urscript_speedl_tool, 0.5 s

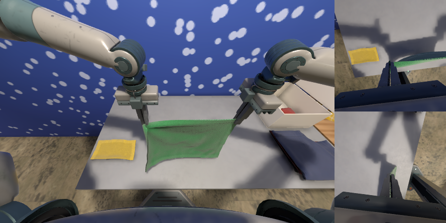R 295 381 281, 0 100 0, 1 0 -100, 4. L -94 380 277, 0 100 -1, 100 0 1, 4. Base. Head 0 49. Camera 691, 0 75 66, 100 0 0

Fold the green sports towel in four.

speedl(in_tool([-0.001, -0.097, 0.074, 0.00, 0.00, 0.00]), a=5) # right
rq_move(244) # right
speedl(in_tool([0.096, 0.000, 0.074, 0.00, 0.00, 0.00]), a=5) # left
rq_move(255) # left
set_base([0.000, 0.000, 0.000])
set_head([0.00, 0.00])
